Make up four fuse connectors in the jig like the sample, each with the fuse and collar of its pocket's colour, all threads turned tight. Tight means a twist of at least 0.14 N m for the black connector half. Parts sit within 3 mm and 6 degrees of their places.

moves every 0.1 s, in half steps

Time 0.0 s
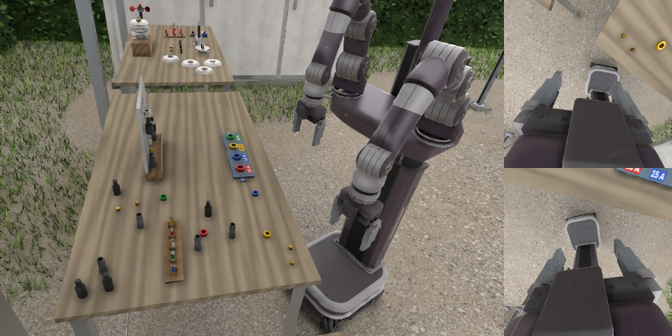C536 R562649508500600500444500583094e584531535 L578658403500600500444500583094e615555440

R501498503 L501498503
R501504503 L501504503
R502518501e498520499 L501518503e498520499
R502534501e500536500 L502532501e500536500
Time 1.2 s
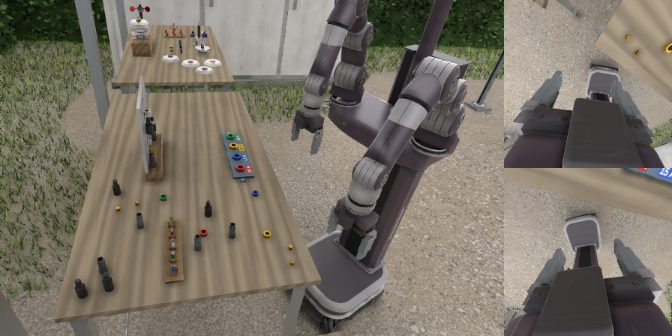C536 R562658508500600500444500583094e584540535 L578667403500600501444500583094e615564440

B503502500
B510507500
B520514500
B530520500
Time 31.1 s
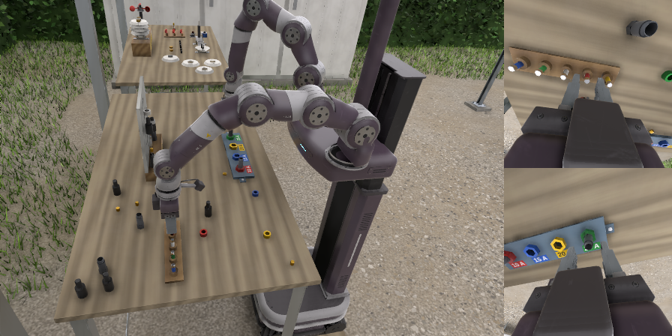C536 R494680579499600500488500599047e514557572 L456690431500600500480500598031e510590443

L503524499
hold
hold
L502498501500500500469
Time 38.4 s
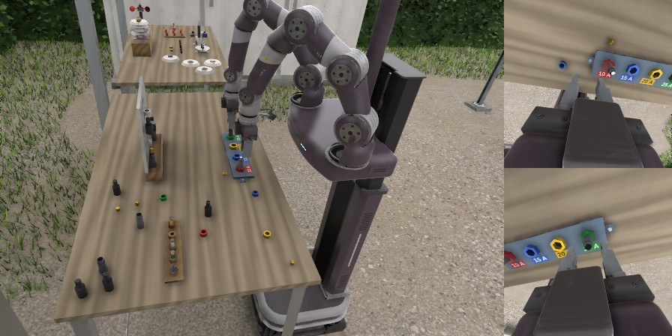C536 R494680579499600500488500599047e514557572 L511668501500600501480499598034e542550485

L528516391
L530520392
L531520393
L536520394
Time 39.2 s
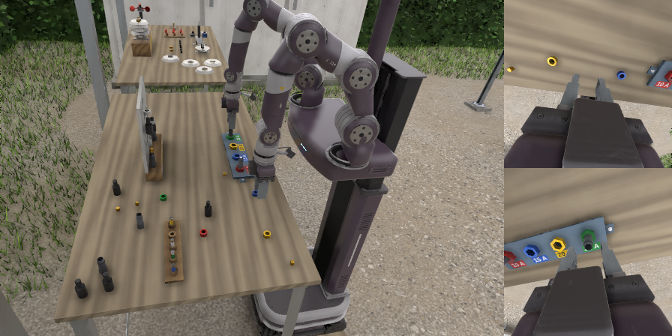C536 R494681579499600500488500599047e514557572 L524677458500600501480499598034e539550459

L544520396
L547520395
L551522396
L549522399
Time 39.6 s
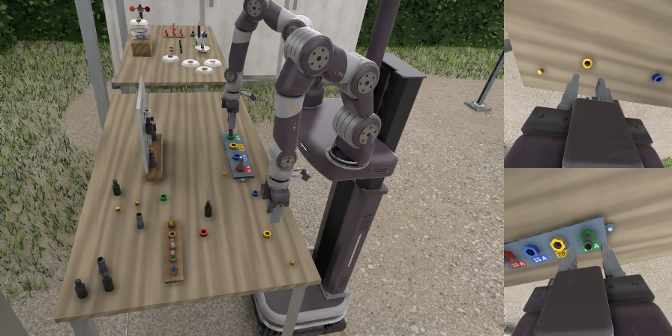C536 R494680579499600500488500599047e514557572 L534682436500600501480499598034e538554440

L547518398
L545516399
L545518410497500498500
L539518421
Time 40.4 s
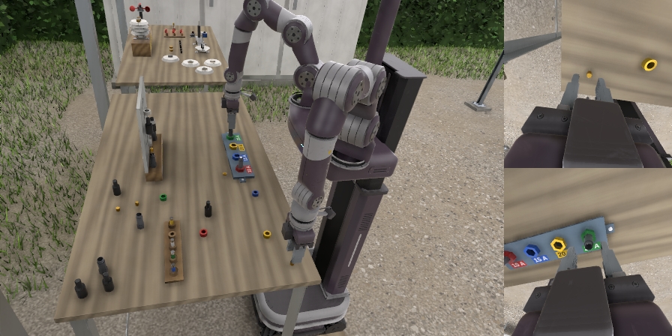C536 R494680579499600500488500599047e514557572 L547690410500600501480499598034e552563415

L502504497
L501500498
hold
hold
hold
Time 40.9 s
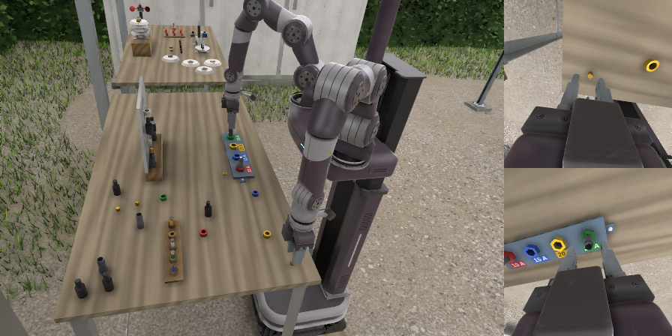C536 R494680579499600500488500599047e514557572 L547690409500600500480500598034e552563416

hold
L502500501
L501500503
hold
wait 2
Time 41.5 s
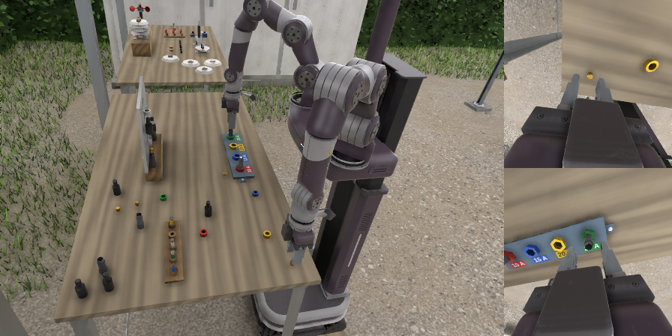C536 R494680579499600500488500599047e514557572 L547690410500600500480500598034e552564416

R500498484500486500500 L503516506
R497498461500474500500 L504532514
R494498439500468500500 L501540510
R493496420500466500500 L501540503
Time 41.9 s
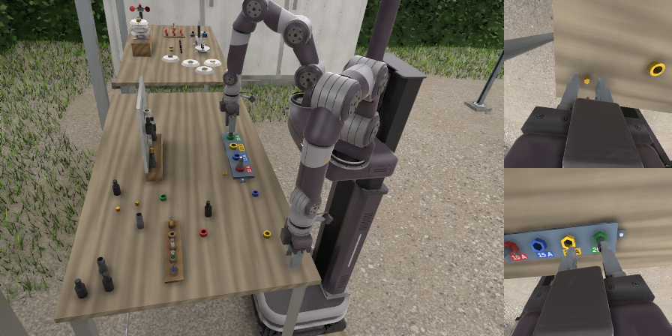C536 R493680569500600500470500595047e513556566 L547698411500600500480500598034e552569418

R490496404500466500500 L503526499
R488496396498468499500 L503510499499500502466
R490496393498468499500
R490496393497468501500
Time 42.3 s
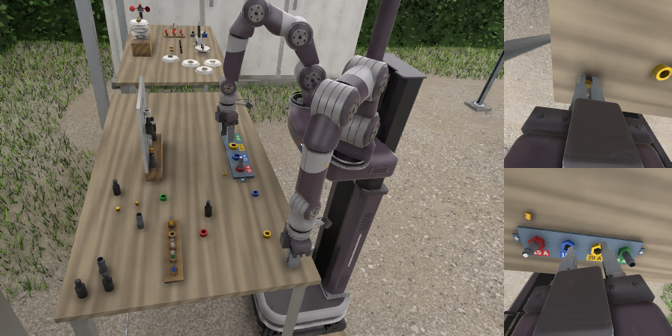C536 R490680547500600501447499585047e511556550 L547700411500600500480500598010e553573418

R489496392497468501500
R489496392497468501500 L502496501
R489496392498466499500 L502480501
R488496394498466499500 L501460503
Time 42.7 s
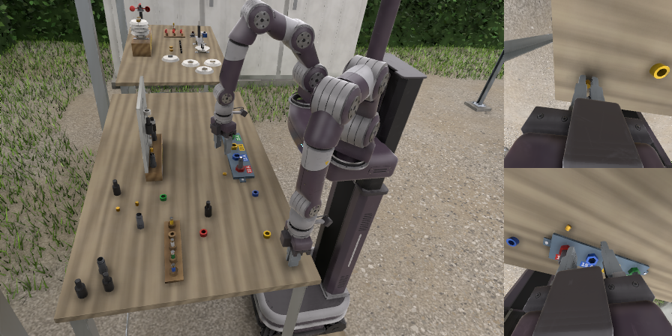C536 R488679524500600501428499569047e512557534 L547697411500600500480500598010e553572418

R488498394497468501500 L495440509
R489496392497468501500 L486426517
R489496392497468501500 L467424534
R486496393497466501500 L449434549
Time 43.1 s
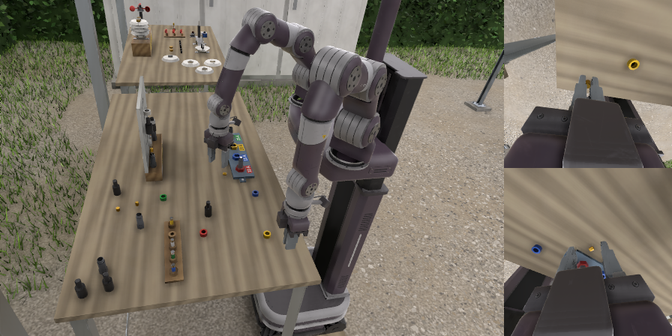C536 R485679500500600501414499550047e514561521 L542682415500600499480501598010e550557422

R486498393498466499500 L441452554
R488496394498468499500 L448474553
R488496394497468501500 L464492542
R488498394497466501500 L479502529
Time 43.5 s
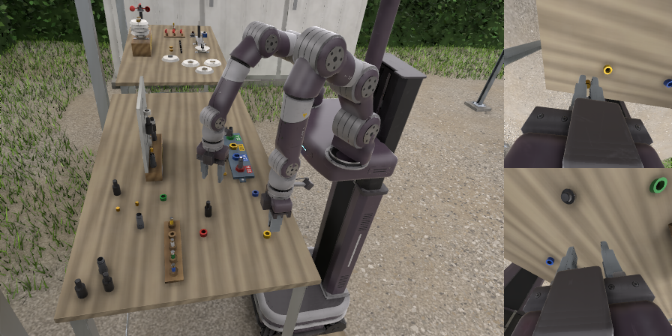C536 R482679477500600501404500527047e516567509 L532677424500600500480500598010e543550431

R490500402497466501500 L488504516
R492502414497468501500 L496504507
R493506436498468499500
R494508458498468499500
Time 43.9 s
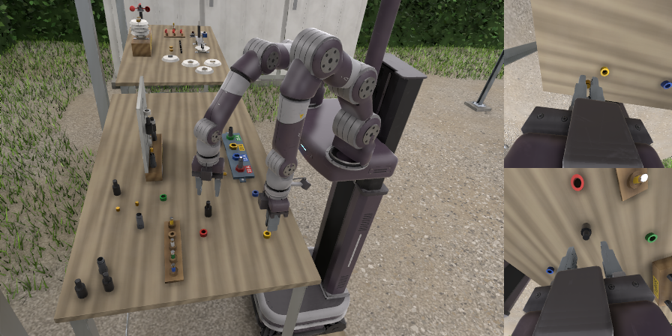C536 R480680461500600501400500503047e516577500 L530678425500600500480500598010e541551432

R497506477497468501500
R500504488497470501500
R502504497497480501500
hold
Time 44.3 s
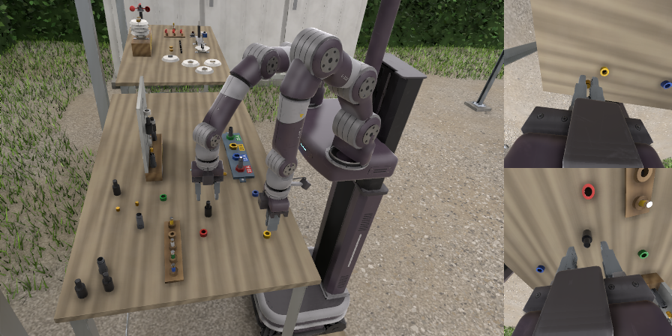C536 R480681458500600500401500485047e516580498 L530678425500600500480500598010e541551432

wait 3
R501498503
R500498504 L500496504
hold
hold
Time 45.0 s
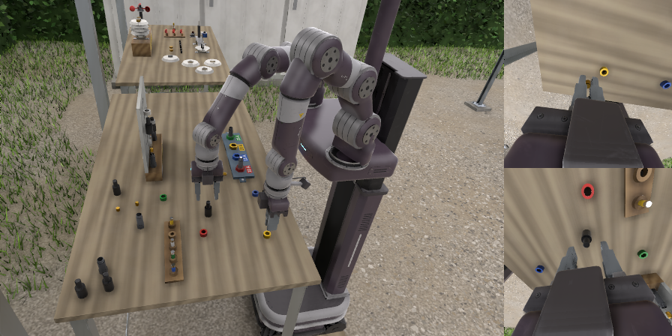C536 R480681458500600500401500485047e516580498 L530678425500600500480500598010e541551432

hold
R504526500
R506556497
R505574499
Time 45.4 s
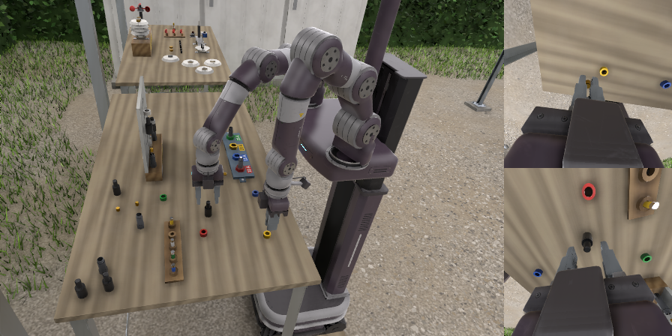C536 R480687458500600500401500486047e515584497 L530678425500600500480500598010e541551432

R502572501500500500500
R502546504
R501518503 L502498504
R502502501
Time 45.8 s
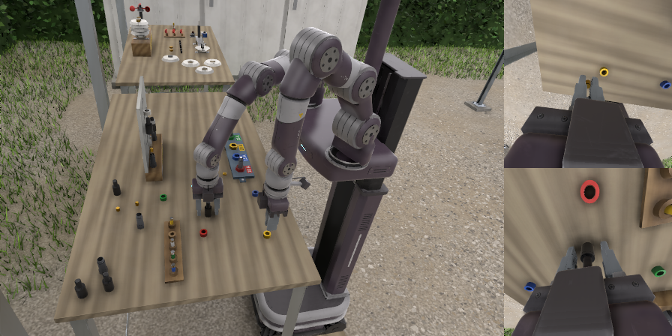C536 R480698458500600500401500486047e514593495 L530678425500600500480500598010e541551432

hold
hold
R501498503500500500460
R501498503500500500460
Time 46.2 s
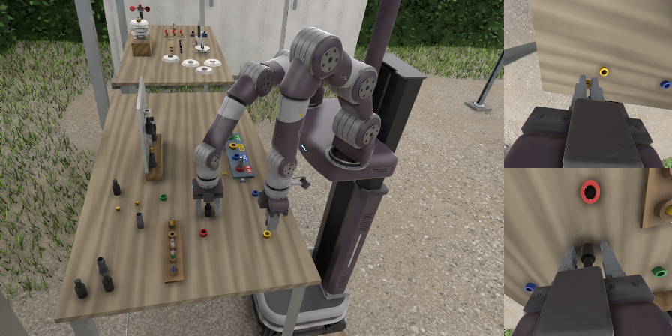C536 R480698457500600500401500486042e514593495 L530678425500600500480500598010e541551432

R501498503500500500460
R502498501500500500490
R502494501500500500490
R503480502500500500490
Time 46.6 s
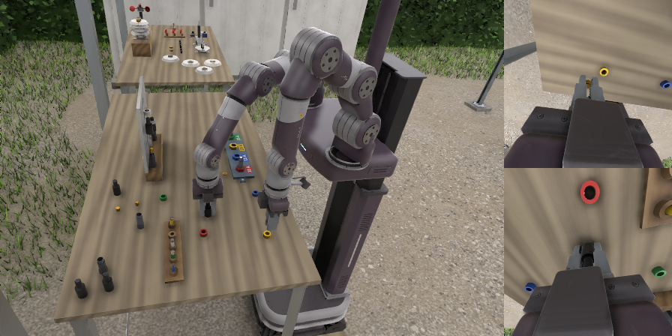C536 R480697457500600500401500486024e514593495 L530678425500600500480500598010e541551432

R501462503
R501438503
R501418503
R501404505500500500500
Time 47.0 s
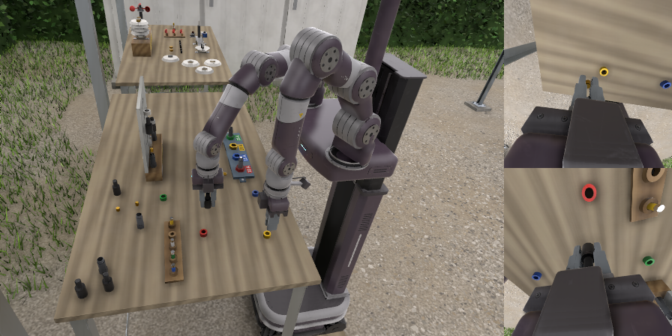C536 R480685457500600500401500486024e516583497 L530678425500600500480500598010e541551432

R501400514
R497416545500494500500
R494438575501490498500
R492462597501488498500
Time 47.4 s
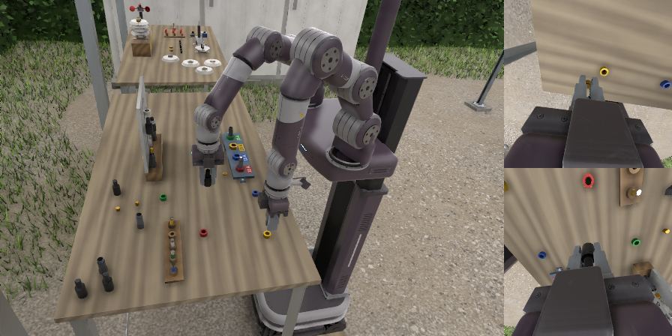C536 R479668466500600499402499482024e518568505 L530678425500600500480500598010e541551432

R492480606501488498500
R491492608503488499500
R490498610503488499500
R492500611502486501500
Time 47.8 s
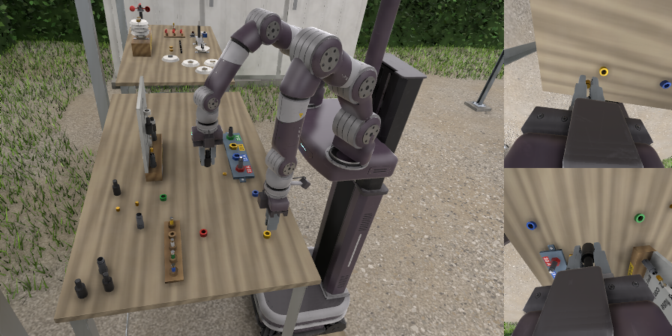C536 R477666488500600499404500473024e516559517 L530678426500600500480500598010e541551432

R492500611500486500500
R492500611501488498500
R490500610502488501500
R491502608502488501500
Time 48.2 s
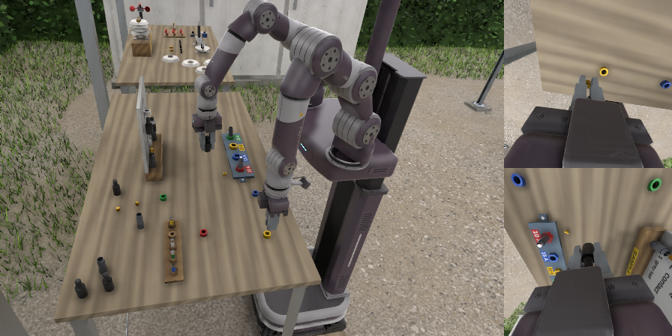C536 R475666511500600499407500464024e515555529 L530678426500600500480500598010e541551432

R491502608502488501500
R490502610503488499500
R492502611503486499500
R493500609502486501500
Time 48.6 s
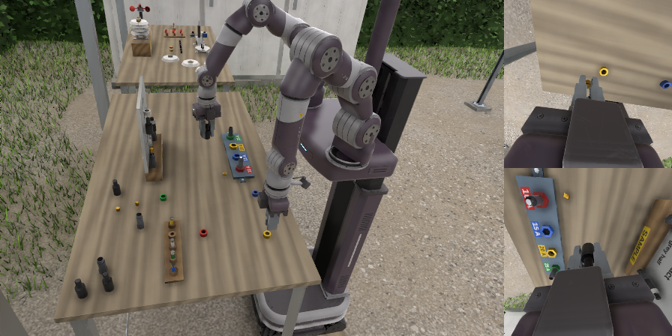C536 R472667534501600499410500456024e513554542 L530678426500600500480500598010e541551432

R491500608502488501500
R491500608502488501500
R490502610500488500500
R490502610502488501500
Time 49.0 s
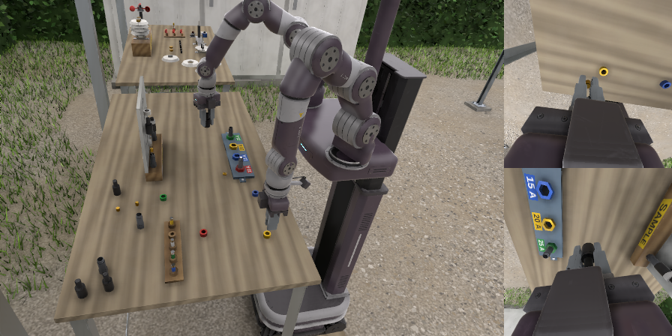C536 R470667556500600499415500448024e511554555 L530678426500600500480500598010e541551432

R490504605502488501500
R492506594503486499500
R493508579503486499500
R496510555502488501500
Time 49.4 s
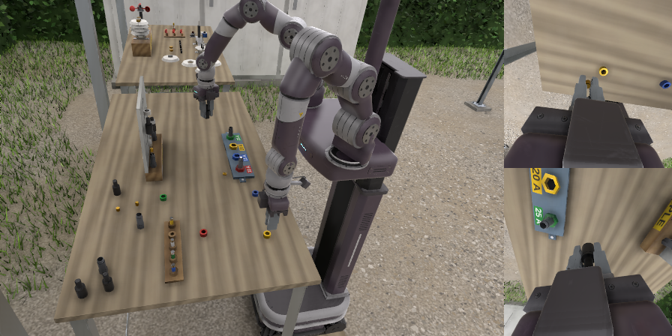C536 R468668576501600499420500440024e510557566 L530678426500600500480500598010e541551432

R499512534502488501500
R502508517502488501500
R500504507500488500500
hold
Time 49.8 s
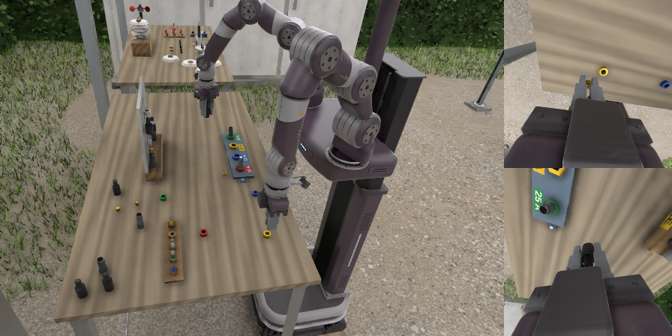C536 R467670581500600500426500433024e509559569 L530678426500600500480500598010e541551432

hold
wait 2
R503498499
R504498498
hold
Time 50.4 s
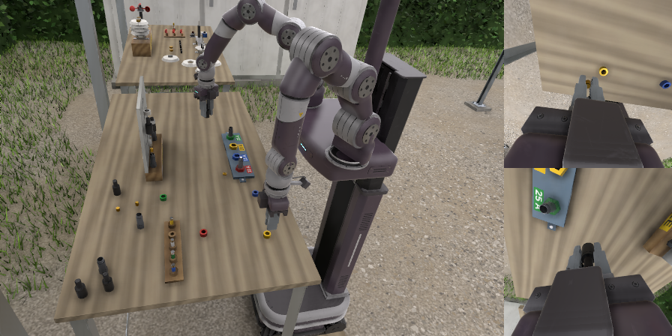C536 R467671581500600500426500432024e509559569 L530678426500600500480500598010e541551432

hold
R503500499
hold
R503498499 B500500499
B502500493
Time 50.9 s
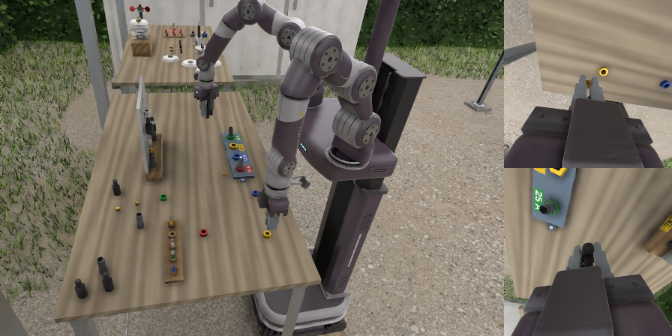C536 R468671581501600500426500433024e509559569 L530678426500600500481500598010e540551433

B506499482
B510498468
B514497455
B518497445
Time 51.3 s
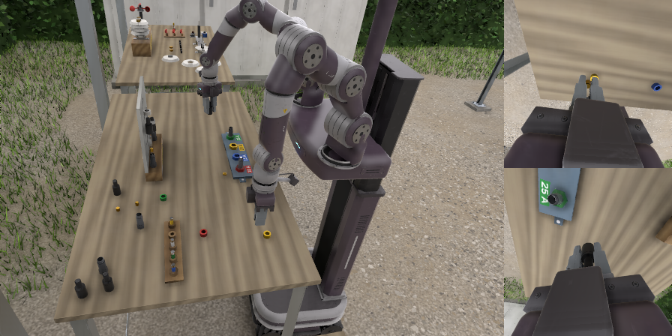C536 R471671591500600500421500439024e510559576 L519678431500600500489500599010e530551437

B520496436
B522495430
B523495425
B524495424
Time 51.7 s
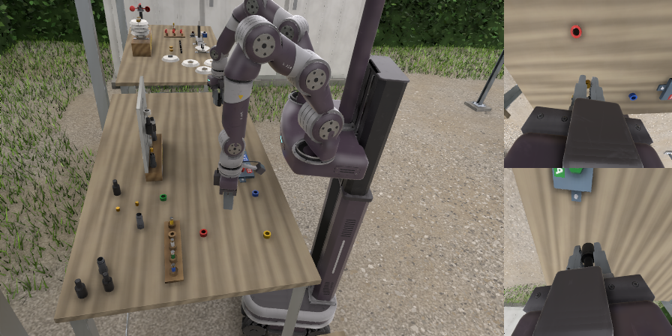C536 R480671614500600500410500457024e516559591 L495678448500600500510500600010e507551451

B523495426
B522496430
B520496436
B517496444
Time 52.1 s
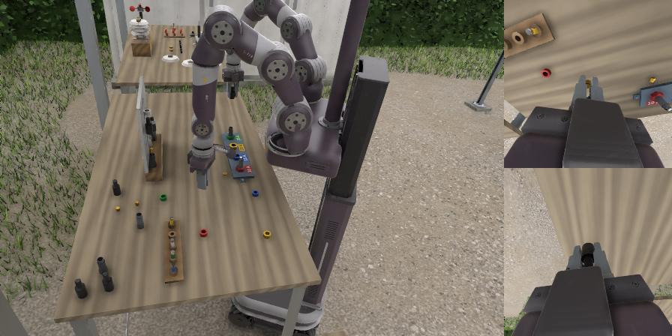C536 R495671636500600499403500477024e526559605 L475678470500600500530500595010e487551470

B514497455
B510498467
B506499480
hold
